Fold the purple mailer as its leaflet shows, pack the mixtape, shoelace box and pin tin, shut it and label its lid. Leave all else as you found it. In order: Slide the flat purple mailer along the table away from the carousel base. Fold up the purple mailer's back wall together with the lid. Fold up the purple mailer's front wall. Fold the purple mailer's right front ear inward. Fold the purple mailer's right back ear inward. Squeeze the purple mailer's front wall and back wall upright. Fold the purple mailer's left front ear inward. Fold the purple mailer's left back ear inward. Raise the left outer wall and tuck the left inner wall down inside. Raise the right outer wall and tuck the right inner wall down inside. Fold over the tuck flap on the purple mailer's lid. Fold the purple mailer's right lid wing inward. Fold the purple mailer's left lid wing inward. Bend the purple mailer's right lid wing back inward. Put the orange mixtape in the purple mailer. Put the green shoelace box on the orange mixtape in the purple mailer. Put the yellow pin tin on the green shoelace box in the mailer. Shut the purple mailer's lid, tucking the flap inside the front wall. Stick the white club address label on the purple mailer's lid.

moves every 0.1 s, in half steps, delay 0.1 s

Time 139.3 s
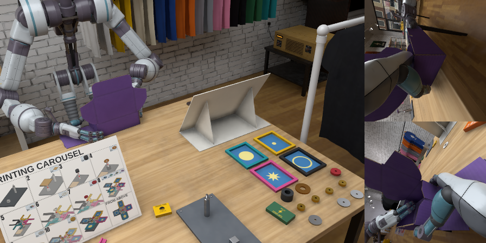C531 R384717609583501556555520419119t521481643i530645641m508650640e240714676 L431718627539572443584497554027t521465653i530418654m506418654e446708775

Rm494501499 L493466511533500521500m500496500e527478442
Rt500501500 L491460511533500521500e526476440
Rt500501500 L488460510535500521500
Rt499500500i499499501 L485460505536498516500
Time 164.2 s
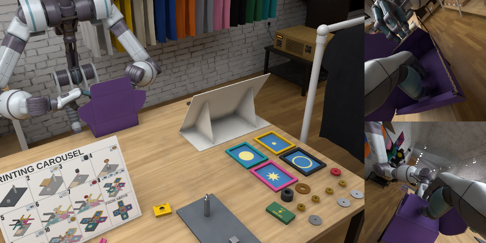C531 R382695611560574531566433533029t522535653i530583655m506584655e242690640 L413722620510598485580501561031t520467652i529417653m506415654e444706745

R486514481482496532500t499499500m500501500 Lm500499500
R484516482484498530500t499499500i500499499m500502500
R487522485486498525500m500503500
R493532490492500515500i500498499 Lt501499500i501499501m500501500
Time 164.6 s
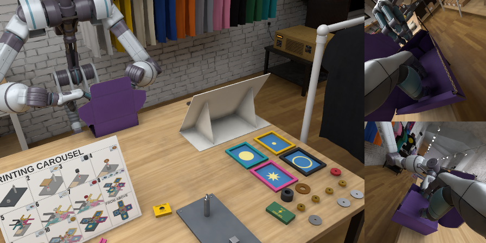C531 R378699608540589523578454543036t522530653i530587655m506585654e241680632 L413722620510598485580501561031t521467652i529416653m506415654e444706745

R500540494m500503501 Li501500501
R503548497502500499500i500497500 Lt501498500
R509552502503500495500m499500500
R512552505i500500501m500499500 Lt501499500
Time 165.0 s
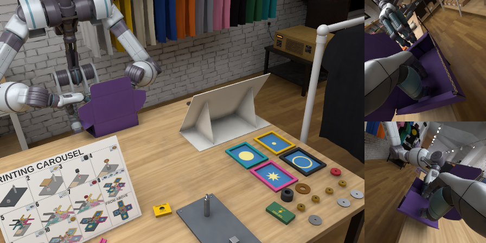C531 R375704606535592519580461544033t523534652i530586654m506588655e241679631 L413722620510598485580501561031t521468652i529417653m506415654e443705745

R516550506t498493503i500501500 Li501498501
Rt499490504 Lt501499500m500499500
R521544508505498494500t498487505
R521544508t498485505 Lm500499501
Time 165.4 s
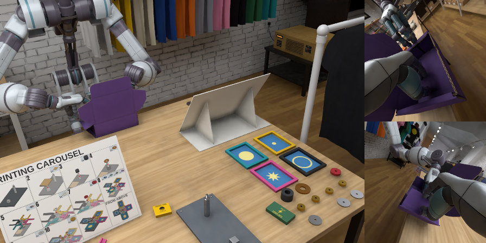C531 R375705605534592518581461544028t522539650i530586655m506587655e241679631 L413722620510598485579501561031t520468652i529417653m506415654e443706745

Rt498483504
Rt498482504
Rt497481503 Lm500501500
Rt497480503
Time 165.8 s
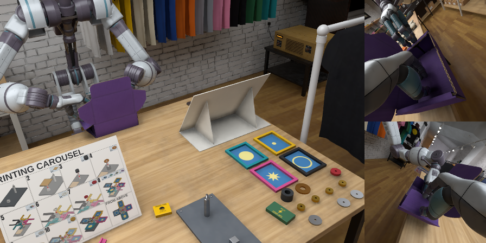C531 R375705606534592518581461545030t522536652i530586654m506587655e241679631 L413722620510598485579501561032t520467652i529417653m506414655e443706745

Rt497480503
Rt497481503 Lt502501501
Rt498498500m500503501 Lm500499500
Rt499514498i500497499m500507503 Li501498502
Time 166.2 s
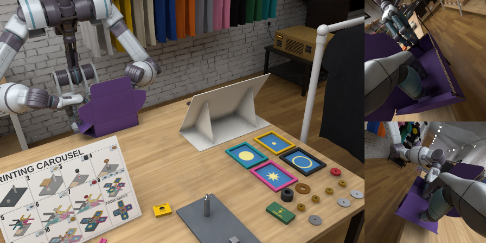C531 R375706606533593518581462545045t522516655i530586654m506576650e241680631 L413722620510598485579501561031t520467653i529417653m506415654e444706745

Rt500518498i500497500
R519528507m499508504
R514512504t499514498i500501500m499509504e500508508 Lt501501500
R511494501t499511498i500505500m499511504
